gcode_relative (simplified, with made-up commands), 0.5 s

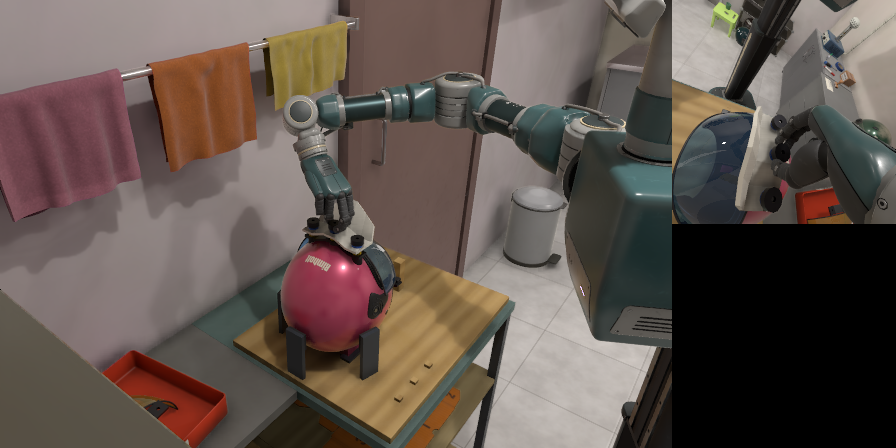R 485 -300 1096, 1 0 -100, -69 72 -1, 20, tips 15 30 124, 23 64 125, 6 66 125, -10 40 62, -21 40 55. Base. Camera 330 646 1639, 14 -86 -50, -99 -16 0

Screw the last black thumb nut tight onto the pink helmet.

G91 G1 X-2.5 Y0.4 Z-0.2 A0.5 B0.6 C-58.1 S4.6
M100 (thumb) -0.1 -5.1 1.2
M100 (index) 0.8 2.6 0.8
M100 (middle) -0.6 2.0 1.9
M100 (ring) 0.1 1.0 -3.1
M100 (little) -0.9 1.0 -3.6
